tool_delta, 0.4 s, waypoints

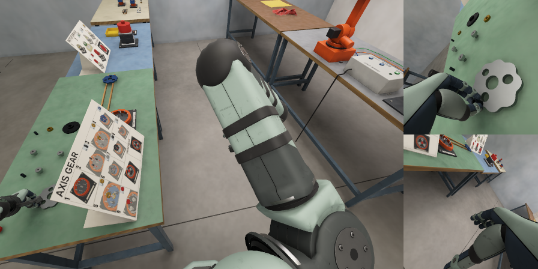R 118 557 434, 0 100 -1, -39 0 92, 81, tips 13 -10 103, 18 89 104, 3 90 105, -11 90 102. L -641 702 252, 1 100 0, 62 0 -78, 4, tips 13 -31 104, 20 -47 106, 5 -47 105, -8 -34 53. Base. Head -33 49. Camera 730, 0 76 65, 100 0 0

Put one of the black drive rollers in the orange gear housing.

R500500500t500500500i500500500r500500500 L500500472500500500496t501493497i499505498m500505498r500500498 B500500500
